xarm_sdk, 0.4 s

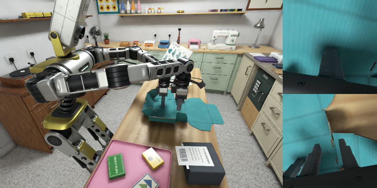R 592 -71 104, -1 0 -100, -10 -99 0, 34. L 524 59 15, -1 -21 -98, -10 -97 21, 0. Base. Camera 465 -660 514, -9 86 -51, 100 9 -2
right.set_servo_cartesian([592.0, -71.3, 103.5, -179.9, 0.3, -5.9])
right.set_gripper_position(265)
left.set_servo_cartesian([524.0, 59.3, 14.8, 167.6, -0.5, -5.8])
left.set_gripper_position(0)
base.move(0.0, 0.0, 0.0)

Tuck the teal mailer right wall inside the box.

right.set_servo_cartesian([597.3, -71.3, 98.6, -180.1, -0.1, -5.9])
left.set_servo_cartesian([523.2, 60.5, -3.8, 168.1, 0.0, -5.8])
